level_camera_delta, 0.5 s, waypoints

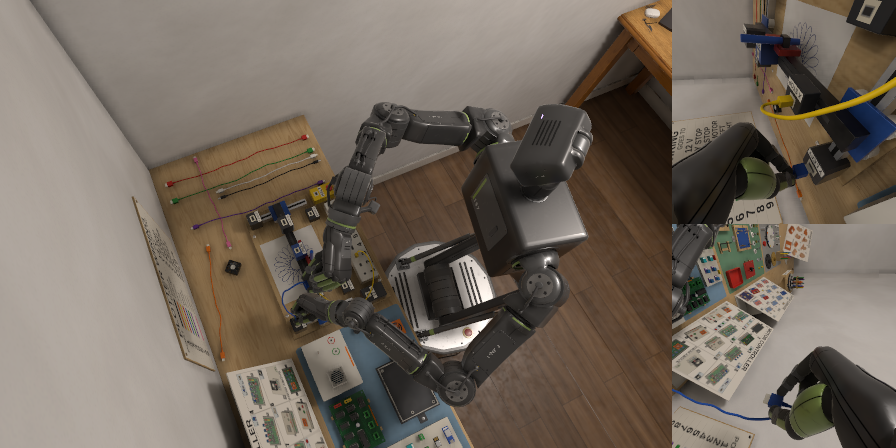R -24 937 254, -70 64 -33, 42 0 -91, 6, tips 16 31 124, 16 59 126, 7 45 64, -10 43 57, -21 41 52. L -68 1327 252, -60 68 -42, 52 -8 -85, 0, tips 15 -43 125, 16 -53 126, 6 -45 65, -10 -42 58, -22 -41 53. Base. Camera 1424, 3 92 38, 100 -3 0

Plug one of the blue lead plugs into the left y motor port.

R500500500500500500494t501508498i501492497m500500500r500500500l500500500 L500506497506498503500t501493498i501509498m500501502r500501502l500501501 B500500500
